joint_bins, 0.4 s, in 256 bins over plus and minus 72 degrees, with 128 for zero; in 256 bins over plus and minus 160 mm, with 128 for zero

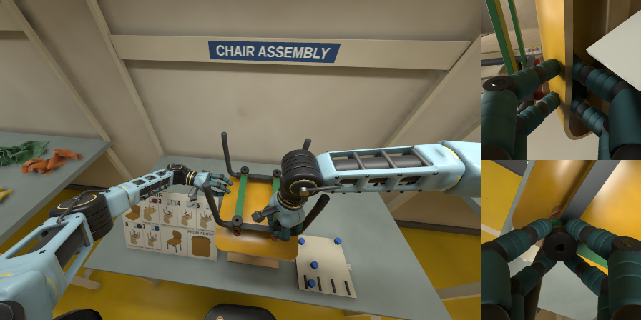R joints 105 38 -106 128 -84 78 -121, 340 -86 1060, 0 0 -100, 88 48 0, 11, tips 19 -15 131, 19 12 131, -19 10 131, -19 -12 131. L joints 56 36 -82 54 -19 73 61, 511 88 979, -11 -98 -17, 10 16 -98, 1, tips 19 10 130, 19 -7 130, -19 -7 130, -19 11 130. Torso joints 799. Base. Camera 137 7 1503, 72 6 -70, 8 -100 0

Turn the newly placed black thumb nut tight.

129 128 127 128 128 128 183 0 128 139 123 128 114 120 128 116 120 128 141 120 128 128 128 128 128 128 128 0 128 128 128 128 128 128 128 128 128 128 128 128 128 128 128 128
